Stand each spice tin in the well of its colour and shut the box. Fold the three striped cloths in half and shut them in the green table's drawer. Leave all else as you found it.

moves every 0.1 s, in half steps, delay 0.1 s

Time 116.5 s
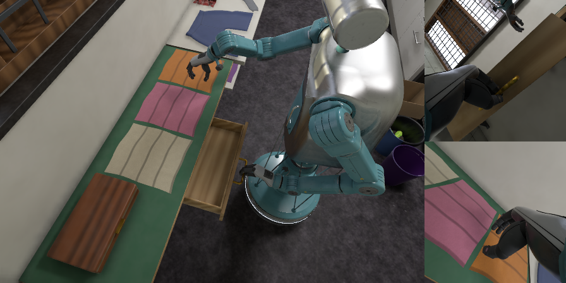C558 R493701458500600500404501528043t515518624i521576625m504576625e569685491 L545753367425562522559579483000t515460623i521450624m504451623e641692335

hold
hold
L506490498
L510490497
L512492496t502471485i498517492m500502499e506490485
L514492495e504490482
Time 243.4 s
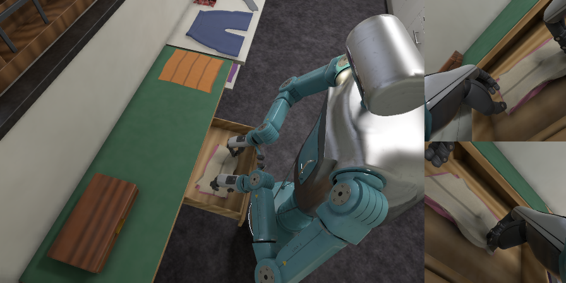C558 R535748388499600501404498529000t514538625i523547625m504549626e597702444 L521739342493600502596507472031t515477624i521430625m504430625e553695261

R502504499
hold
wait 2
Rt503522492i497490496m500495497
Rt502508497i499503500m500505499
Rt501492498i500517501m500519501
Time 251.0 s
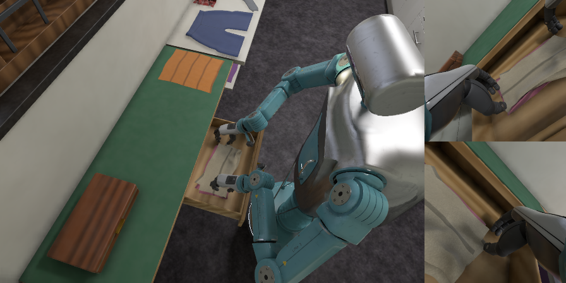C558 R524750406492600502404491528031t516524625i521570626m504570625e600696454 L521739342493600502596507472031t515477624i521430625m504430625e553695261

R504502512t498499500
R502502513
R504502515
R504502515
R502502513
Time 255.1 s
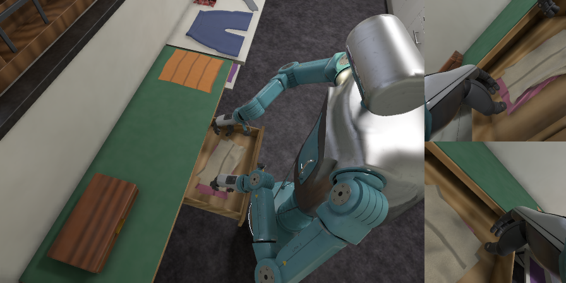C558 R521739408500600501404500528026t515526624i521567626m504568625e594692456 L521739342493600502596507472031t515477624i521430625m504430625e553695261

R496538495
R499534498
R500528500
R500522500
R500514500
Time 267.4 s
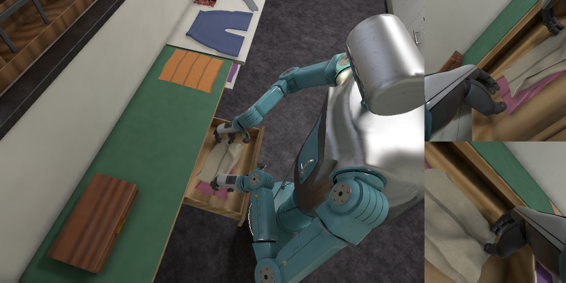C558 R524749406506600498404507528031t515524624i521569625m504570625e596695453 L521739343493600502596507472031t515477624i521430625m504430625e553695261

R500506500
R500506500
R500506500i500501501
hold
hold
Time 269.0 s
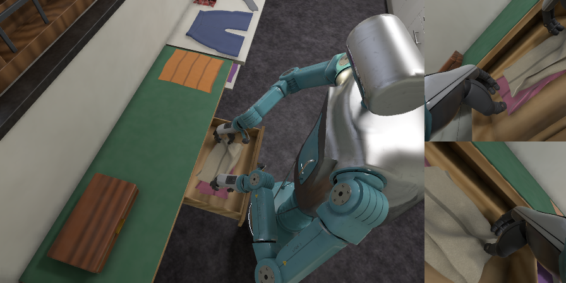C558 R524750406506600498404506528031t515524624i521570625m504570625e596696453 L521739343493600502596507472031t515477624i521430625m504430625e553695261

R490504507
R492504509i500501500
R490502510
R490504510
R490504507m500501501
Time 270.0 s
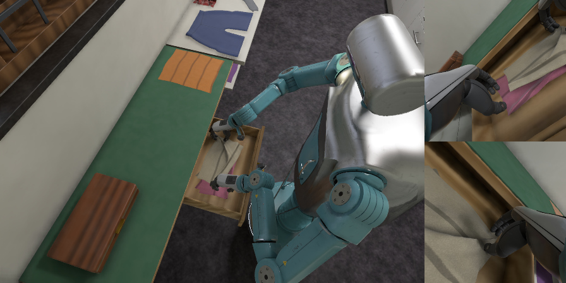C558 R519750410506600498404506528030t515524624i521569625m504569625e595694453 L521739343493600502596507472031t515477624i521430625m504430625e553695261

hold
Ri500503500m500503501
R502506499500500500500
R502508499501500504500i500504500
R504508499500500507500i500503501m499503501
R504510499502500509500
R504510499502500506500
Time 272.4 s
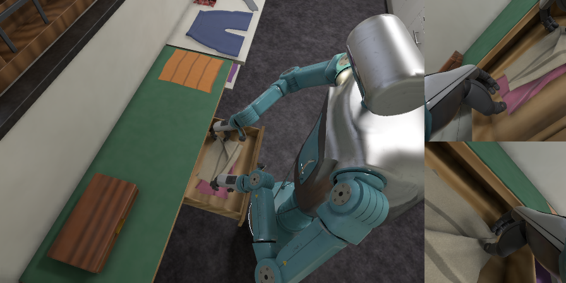C558 R519751410501600500404501528031t515524624i521570625m504570625e597695453 L521739343493600502596507472031t515477624i521430625m504430625e553695261

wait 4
R502508499499500498500
R502510499499500496500
hold
R503508500
R503508500500500500500m500501501
Ri500501501
R504510499
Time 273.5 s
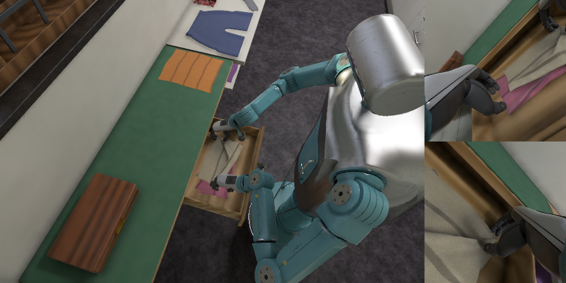C558 R519751410502600499404503528031t515523624i521569625m504569625e596695453 L521739343493600502596507472031t515477624i521430625m504430625e553695261

hold
Rm500502501
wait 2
Rt500505500i500495500m500496500
hold
Rt500506500i500494500m500495500
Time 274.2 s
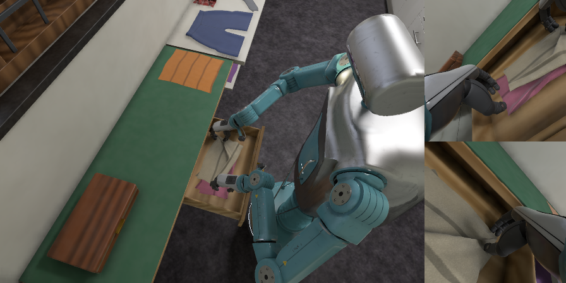C558 R519751410502600499404502528027t515526625i521568626m504567625e596695453 L521739343493600502596507472031t515477624i521430625m504430625e553695261

Rt500503499i500496499m500499500
Rt501510497i500491497m500497499
Rt501516495i499487496m500495498
Rt501517495i499488497m500495498
R502506499500500500500t501511497i500493498
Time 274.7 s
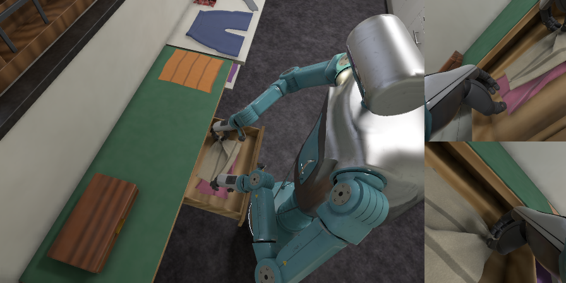C558 R519751410502600499404502528003t516540621i520556623m504560623e596695453 L521739343493600502596507472031t515477624i521430625m504430625e553695261

Rm500498500
Rt500504499i500497499
Rt500502500i500498500m500499501
Rt500501500
Rt500504499i500496499m500499500
Rt501509497i499493498m500497499
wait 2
Rt501510497i500492498m500497500
hold
Ri500492497
Rt501512496i500491497m500496499
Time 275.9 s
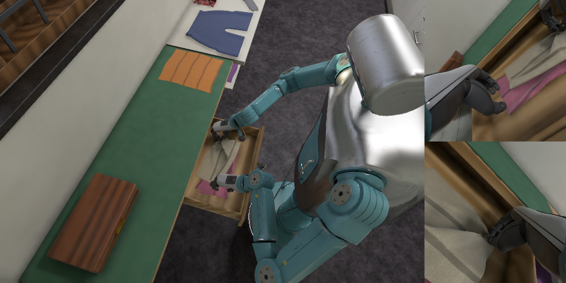C558 R519751410502600499404502528000t516541622i521555625m504557624e596695453 L521739343493600502596507472031t515477624i521430625m504430625e553695261

hold
R500500500500500500500
R502502499i499490496m501495498
R503504498t500513495
R505500496
R505494496
R504488495
R504482495
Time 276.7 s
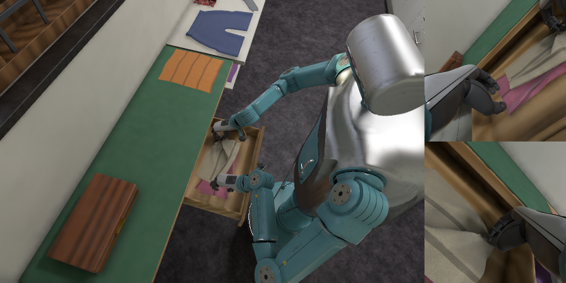C558 R520750410502600499404502528000t517541623i522555625m504557625e597695453 L521739343493600502596507472031t515477624i521430625m504430625e553695261

R504480495
R503482498
R503482498
R505482496
R505484496
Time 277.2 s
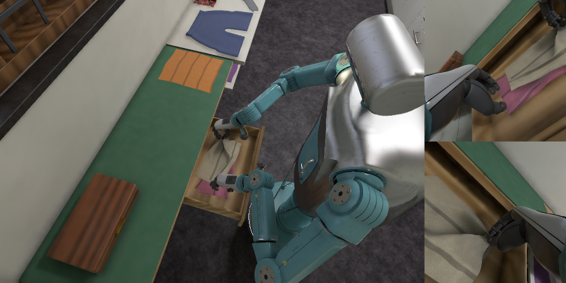C558 R521745409502600499404502528000t517541623i522555625m504557625e596695454 L521739343493600502596507472031t515477624i521430625m504430625e553695261

R503484498
R502488499
R500494497
hold
R500498500
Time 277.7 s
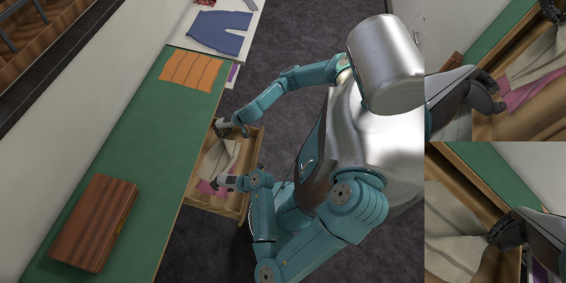C558 R521742408502600499404502528000t517541623i522555625m504557625e596694454 L521739343493600502596507472031t515477624i521430625m504430625e553695261

hold
hold
hold
R502498499
R502492496
R504482495
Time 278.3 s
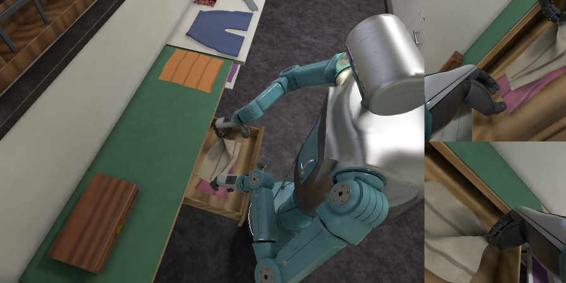C558 R522741408502600499404502528000t517541623i522555625m504557625e596694454 L521739343493600502596507472031t515477624i521430625m504430625e553695261

R506474491
R509466488
R508462487
R508462487e484490502
R508462487
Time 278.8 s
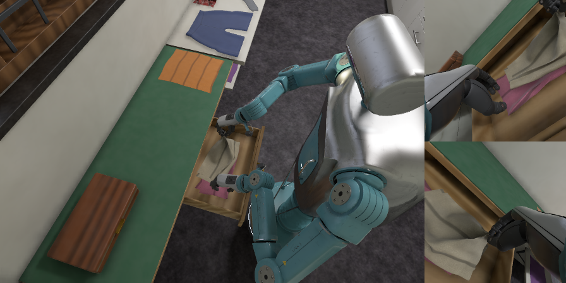C558 R524732405501600499404502528000t517541623i522555625m504557625e594693455 L521739343493600502596507472031t515477624i521430625m504430625e553695261

R508462487
R509460486
R509460486
R508462487
R508462487
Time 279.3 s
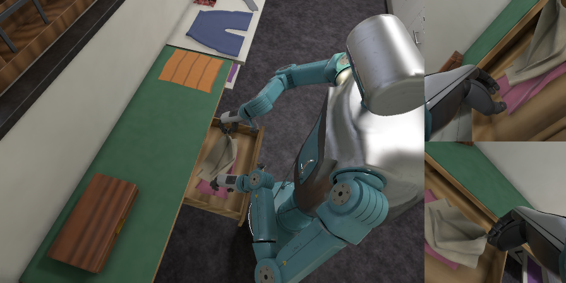C558 R526723402501600499404501528000t517541623i522555625m504557625e591692454 L521739343493600502596507472031t515477624i521430625m504430625e553695261

R509462486501500502500
R510460487
R509462488
R506466488
R506472488
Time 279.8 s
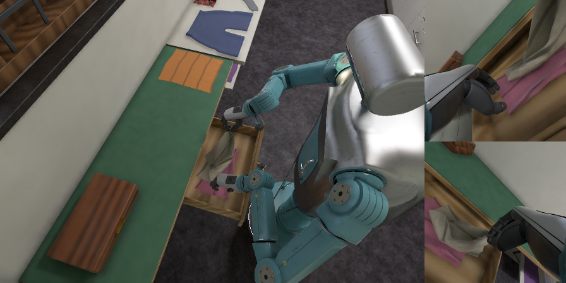C558 R528712398500600500404500528000t517541623i522555625m504557625e586690451 L521739343493600502596507472031t515477624i521430625m504430625e553695261

R504478492
R502486496
R502494499
hold
hold
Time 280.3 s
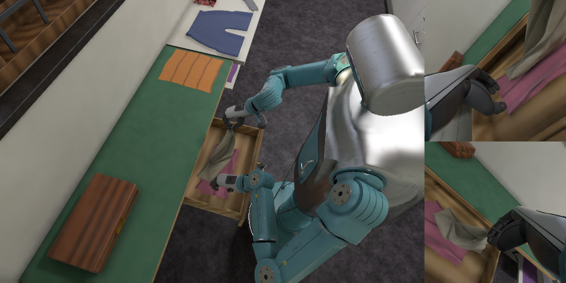C558 R529708397501600500404501528000t517541623i522555625m504557625e583690449 L521739343493600502596507472031t515477624i521430625m504430625e553695261

hold
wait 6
R500496500 L500496500
R500486500e508496491 L500486500e524502502
R502472499e518490481 L500472500e544498505
R504458499501500502500e522480476 L500458500e547486509
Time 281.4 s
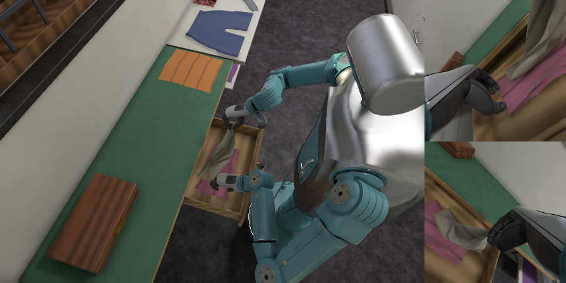C558 R529707397501600500404501528000t517541623i522555625m504557625e583689449 L521738343493600502596507472031t515477624i521430625m504430625e554695261

R503450500e519474476 L500450500e543480510
R498448501e515470476 L500448500501500502500e537476509
R497454500e513468480 L500454500e530472510
R500456500e515466484 L500456500e527470509
R500458500e516466485 L500458500e526470511
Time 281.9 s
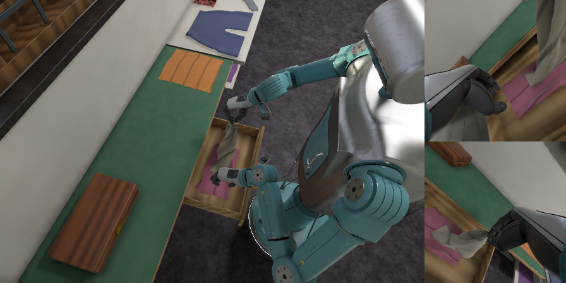C558 R529694397500600500404500528000t517541623i522555625m504557625e588682443 L521725343492600502596508472031t515477624i521430625m504430625e565690264

R500460500e515466486 L500460500e524470509
R500460500e514466485 L500460500e523470510
R500460500e512468483 L500460500e524470512
R500462500e514468485 L500462500e524470512
R500464500e514470482 L500462500e526472515
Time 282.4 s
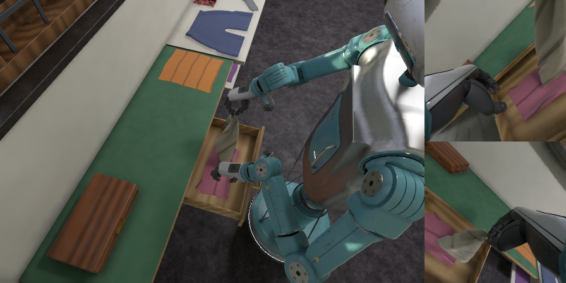C558 R529682397500600500404500528000t517541623i522555625m504557625e592671437 L521712343492600502596508472031t515477624i521430625m504430625e573680267

R500466500e517472480 L500466500e530474517
R499476498e521476479 L500476500499500498500e533476517
R498490501500500500500e516490481 Le530490517
R500498500e508502487
hold
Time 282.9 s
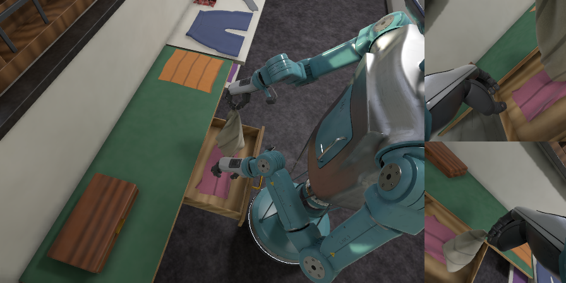C558 R529676397501600500404501528000t517541623i522555625m504557625e596667433 L521707343493600502596507472031t515477624i521430625m504430625e580676271

hold
hold
hold
hold
hold
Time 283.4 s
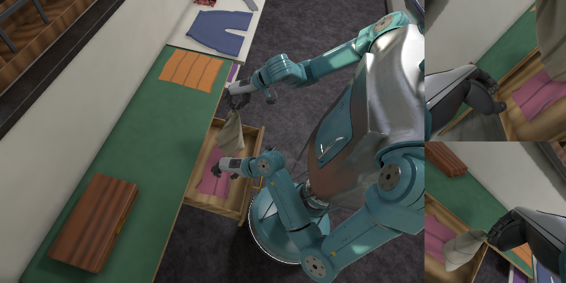C558 R529676397500600500404500528000t517541623i522555625m504557625e596667432 L521706343493600502596507472031t515477624i521430625m504430625e580676271

hold
hold
hold
hold
R500500500500498500500 Lt500504500i500496500m500495500
R500500500500496500500 Lt500510500i500490500m500490500
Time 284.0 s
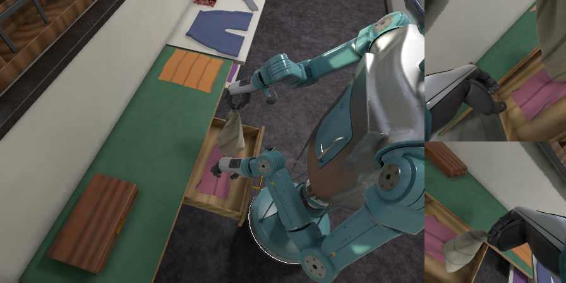C558 R529676397500600500404500528000t517541623i522555625m504557625e596667432 L521706343493600502596507472031t515477624i521430625m504430625e580676271

R500498500500494500500 L500502503504500499500m500491500
R500498500500492500500 L500502503506500498500
R500496500500490500500 L498504504506500498500
R500496500500488500500 L498504504508500497500
R498494501500484500500 L498504507509500496500
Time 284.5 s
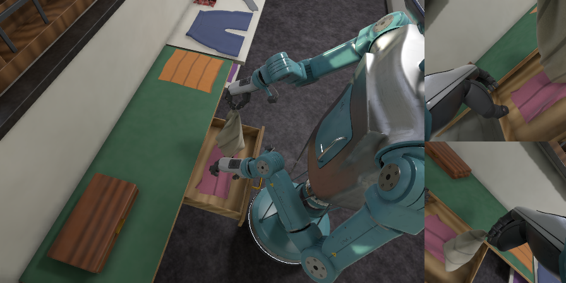C558 R529675397500600500402500522000t517541623i522555625m504557625e597667434 L521707343494600505596507472051t515486624i521420625m504420625e580676270

R498494501499480498500 L496504508510500497500
R498494501499480498500 L496506508512500496500
R498494501500478500500 L496508508512500496500
R499494498500478500500 L496508508514500495500
R500494500498478501500 L496506508514500495500
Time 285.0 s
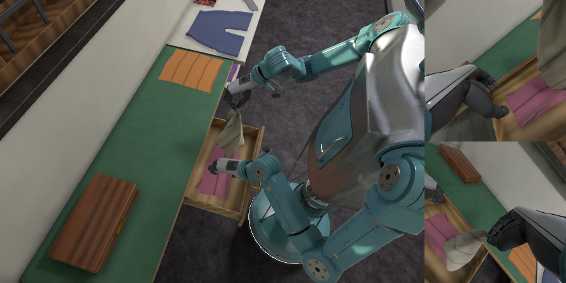C558 R529674397501600500400501502000t517541623i522555625m504557625e597665438 L520709346498599516596506473051t515486624i521420625m504420625e581676269

R498494501498478501500 L496506508514500495500
R498494501500478500500 L497506510512502496500
R498494501500478500500 L497508510512502496500
R498494501500476500500 L496508508514500495500
R497492500500476500500 L496508508514500495500
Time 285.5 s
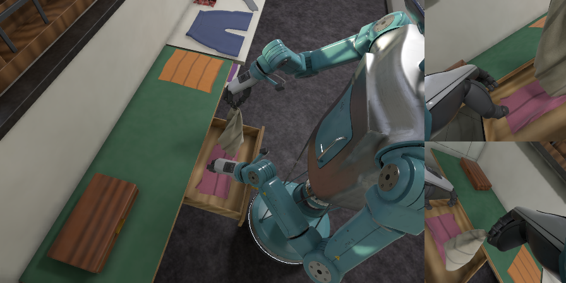C558 R528672397500600500401500484000t517541623i522555625m504557625e597664442 L519710349503596526596505472051t515486624i521420625m504420625e582675268

R498492501500478500500 L496506508514500495500
R500494500500478500500 L496508508512500496500
R500494500500478500500 L496508508512500496500
R497494500499478498500 L497506510514500495500
R498494501499478498500 L496508508514500495500
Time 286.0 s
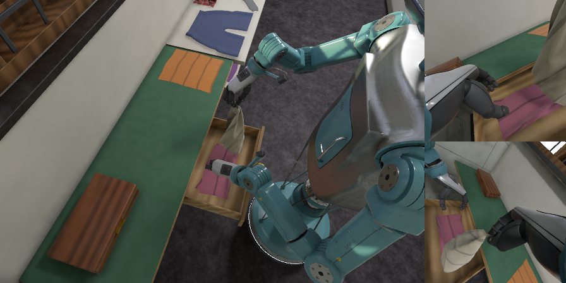C558 R528670397500600501407500463000t517541623i522555625m504557625e597661445 L518712351507592537596504473051t515486624i521420625m504420625e582675268

R498494501500478500500 L496508508512500496500
R498494501498478501500 L496508508512500496500
R498494501500478500500 L497506510514502495500
R500494500500478500500 L496508508514502495500
R499492498500476500500 L496508508514500495500
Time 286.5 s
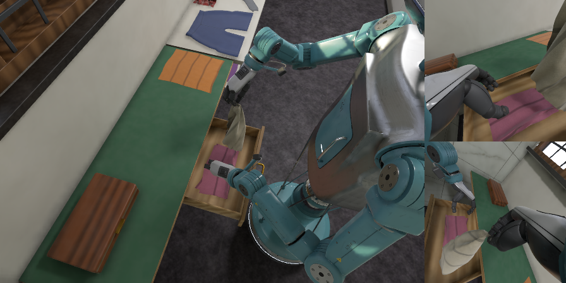C558 R528669397500600500418501443000t517541623i522555625m504557625e595658448 L517714354512586549596502472051t515486624i521420625m504420625e581675267

R498492501500476500500 L496508508512500496500
R498494501500478500500 L497508510512500496500
R498494501500478500500 L497508510514500495500
R498494501500478500500 L496508508514500495500
R498494501500480500500 L495506506512500496500
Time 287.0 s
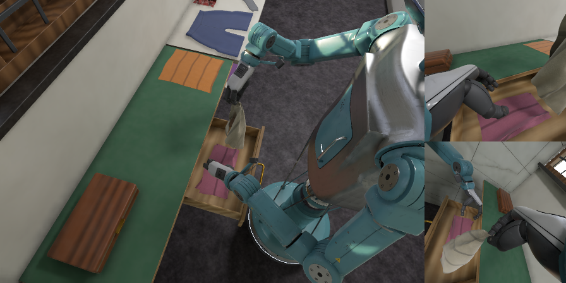C558 R527667397500600500431500428000t517541623i522555625m504557625e593656449 L517716357516580558596501473051t515486624i521420625m504420625e580675267

R498496501500482500500 L498506507510500497500
R499496498500484500500 L498506507509500498500
R499496498500486500500 L498504507508500497500
R500496500500488500500 L498504504508500497500
R498498501500492500500 L500504503506500498500
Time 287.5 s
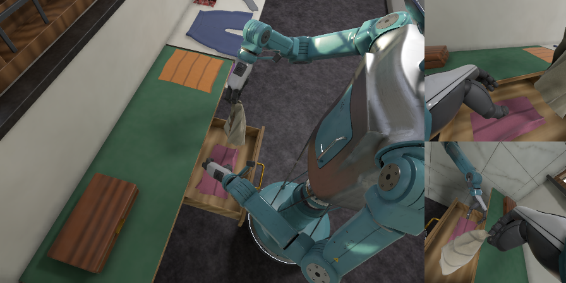C558 R527666397500600500444500417000t517541623i522555625m504557625e591653449 L516717359518573566596500473051t515486624i521420625m504420625e578674267

R500498500500494500500 L498504501504500499500
R500498500500494500500 L498502501
L498500501502500499500
hold
hold
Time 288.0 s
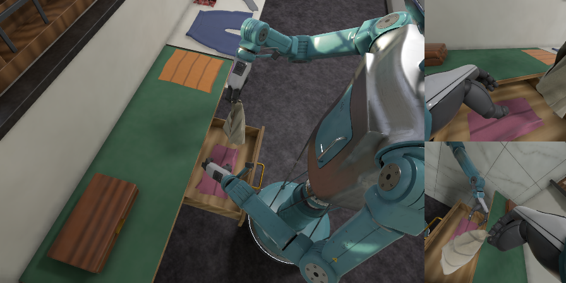C558 R527665397500600500448500414000t517541623i522555625m504557625e590653449 L516718360519571568596500473051t515486624i521420625m504420625e578674267

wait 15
R500500500500498500500
R500498500500496500500
R500498500500494500500
R500498500500490500500
R500496500500486500500
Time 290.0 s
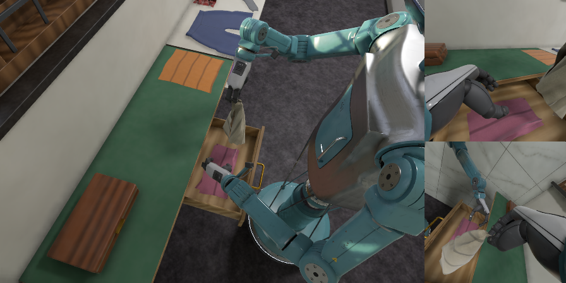C558 R527665397500600500451500413000t517541623i522555625m504557625e590652449 L516718360519571568596500473051t515486624i521420625m504420625e578674267

R500496500500484500500
R500494500500480500500
R500494500499476498500
R500494500499474498500
R499494498500474500500
